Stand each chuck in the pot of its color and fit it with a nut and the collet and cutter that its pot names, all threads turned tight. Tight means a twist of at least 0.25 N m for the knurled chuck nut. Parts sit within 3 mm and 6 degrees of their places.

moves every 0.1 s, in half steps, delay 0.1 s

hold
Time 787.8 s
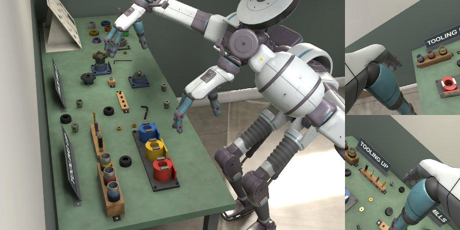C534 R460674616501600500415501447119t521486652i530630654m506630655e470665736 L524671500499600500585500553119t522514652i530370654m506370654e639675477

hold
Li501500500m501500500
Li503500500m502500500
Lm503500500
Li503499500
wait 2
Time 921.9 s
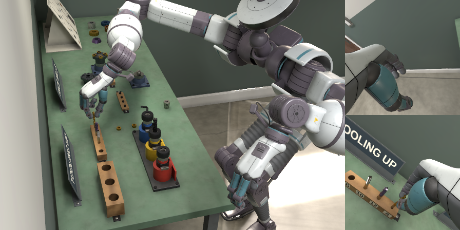C534 R429730584495600497410494457000t521547653i524572655m509554593e462664713 L557699454500600499564500577062t521483654i534401655m509401655e683682487

Rm500500496
Ri501490497m500500496
Rm500500496
R500498500m500500496
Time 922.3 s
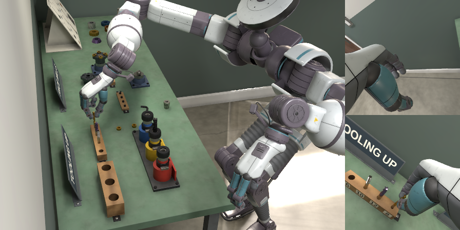C534 R429730584495600497410494457000t521548653i524571654m509554587e462664713 L557699454500600499564500577062t521483654i534401655m509401655e683682487

R500490500
R500478500m500500496e503484497
R500462500e505476498
R503448499t502510497m500500496
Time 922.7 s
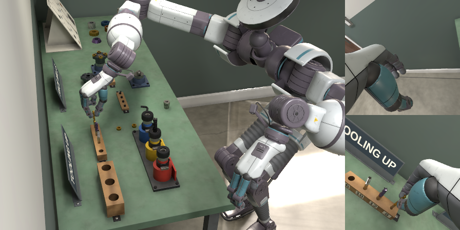C534 R429728584495600497410494457000t521548653i524571654m509554583e463663713 L557699454500600499564500577062t521483654i534401655m509401655e683682487

R511432498500494500500
R527420497502486501500m500501498
R553412493502480501500
R579414488500478500500e513462511
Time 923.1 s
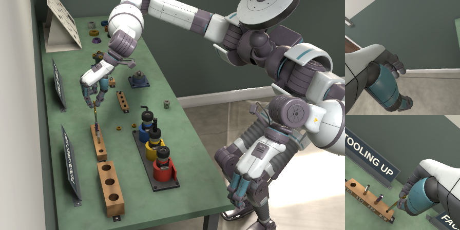C534 R432712584495600497413494452000t521548653i524571654m509554579e465656715 L557699454500600499564500577062t521483654i534401655m509401655e683682487

R600428482500476500500e513458505
R611442480500474500500e505482493
R617452480501474498500e498498489
R617460482501474498500e498496482
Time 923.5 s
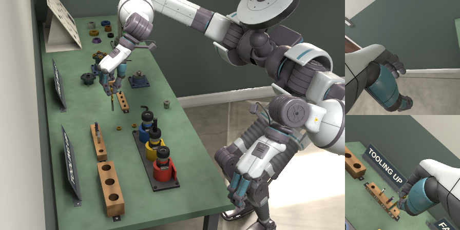C534 R451698580494600496421493439000t521548653i524571654m509555579e466651715 L558699454500600499564500577062t521483654i534401655m509401655e683682487

R613468481501476498500e501482479
R606478482501478498500e502480477
R586496486501486498500e499486478
R559512489501492498500e498494482
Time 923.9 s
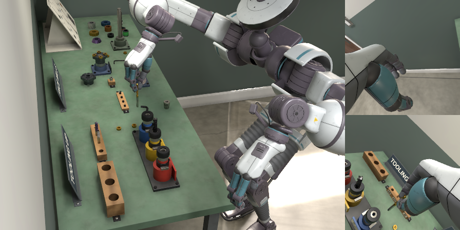C534 R474691576495600495433493426000t521548653i524571654m509555579e466648711 L557699454500600499564500577062t521483654i534401655m509401655e683682487

R528520493
R510516497
R500508500
hold
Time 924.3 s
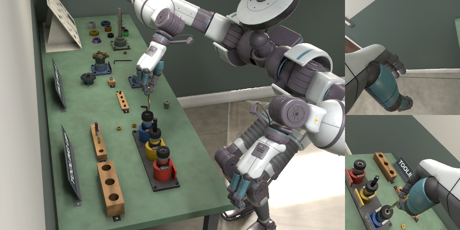C534 R483694575496600496436494424000t521548653i524571654m509555579e466648708 L557699454500600499564500577062t521483654i534401655m509401655e683682487

hold
hold
hold
R497502501
R495506502
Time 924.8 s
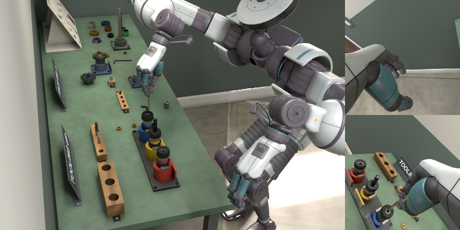C534 R482694575496600496436494424000t521548653i524571654m509555579e466648708 L557699454500600499564500577062t521483654i534401655m509401655e683682487

R495508502
R497510501
R498510499
R500510500
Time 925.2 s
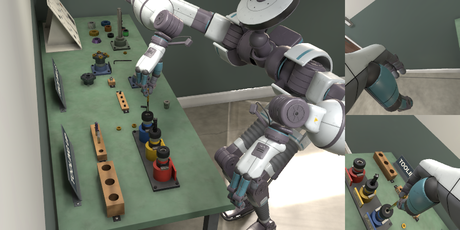C534 R482696575496600496436494424000t521548653i524571654m509555579e466649709 L557699454500600499564500577062t521483654i534401655m509401655e683682487

R500510500
R500510500
R498508499
R498506499
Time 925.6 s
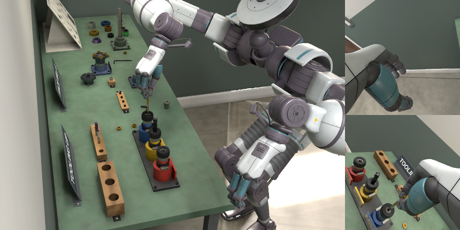C534 R482698575496600496436494424000t521548653i524571654m509555579e465650708 L557699454500600499564500577062t521483654i534401655m509401655e683682487

R498504499
R498504499
R498504499
R498506499
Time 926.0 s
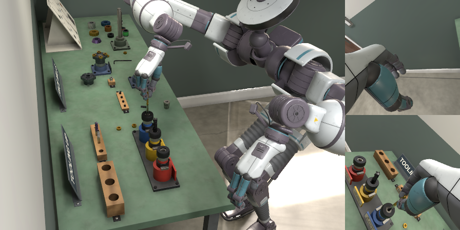C534 R481699575496600496436494424000t521548653i524571654m509555579e465651708 L557699454500600499564500577062t521483654i534401655m509401655e683682487

R498508499
R500508500
R502510501
R502510501
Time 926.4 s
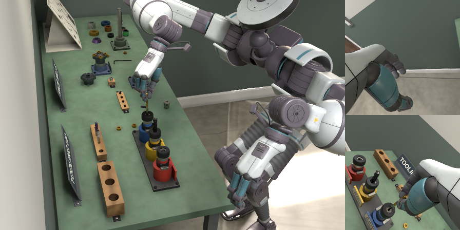C534 R481700575496600496436494424000t521548653i524571654m509555579e465652708 L557699454500600499564500577062t521483654i534401655m509401655e683682487

R502510501
R502510501
R500510500
R500510500
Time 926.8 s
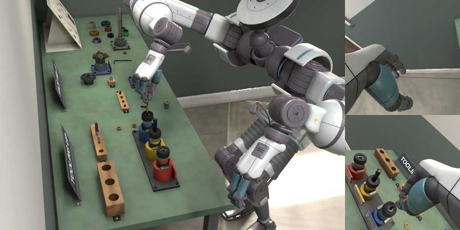C534 R481703575496600496436494424000t521548653i524571654m509555579e464653708 L557699454500600499564500577062t521483654i534401655m509401655e683682487

R500510500
R500510500
R500512500e500500500
R500512500e501496504
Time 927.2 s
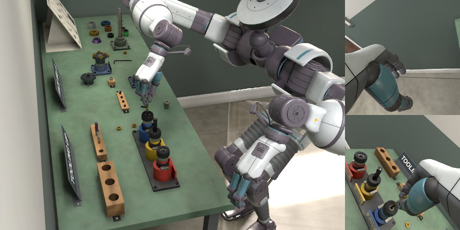C534 R481705575496600496436494424000t521548653i524571654m509555579e464654708 L557699454500600499564500577062t521483654i534401655m509401655e683682487

R500510500e499502504
R500510500
hold
hold
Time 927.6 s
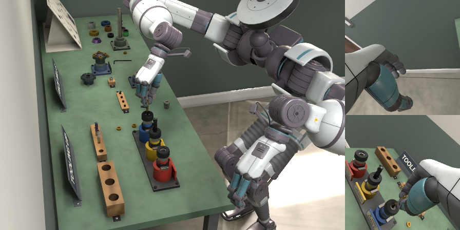C534 R481707575496600496436494424000t521548653i524571654m509555579e464654708 L557699454500600499564500577062t521483654i534401655m509401655e683682487

hold
Rt502508498i501493498m500501500
R500498500t500503499i500498499
Rt500499500i500501500m500499500
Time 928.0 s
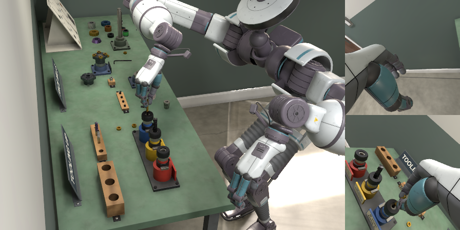C534 R481707575496600496436494424000t521548653i524571654m509555579e464654708 L557699454500600499564500577062t521483654i534401655m509401655e683682487

R500494500m500499500
R500478500t500499500i500501500
R496458499
R478440496500506500500t500497500i499503500
